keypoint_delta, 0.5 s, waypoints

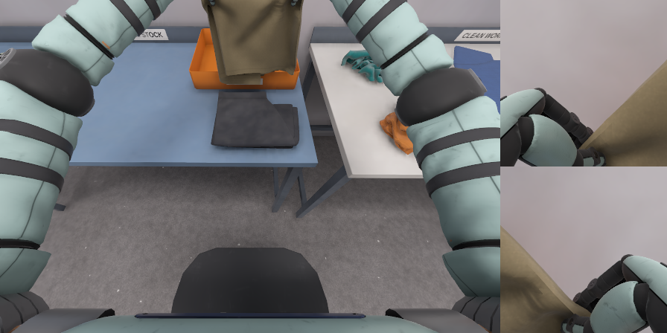R 116 169 612, -3 84 54, -5 -55 84, 2, tips 13 26 104, 18 41 105, 3 40 106. L -100 168 612, 3 84 55, -5 55 -84, 1, tips 12 -26 105, 17 -39 104, 3 -41 106. Base. Head 0 49. Camera 1273, 0 88 48, 100 0 0

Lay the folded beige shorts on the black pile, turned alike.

R501647357498488521499490512t505540478i497474484m502485490 L499647357502487521501489512t506459477i497525484m502513491 B500500500
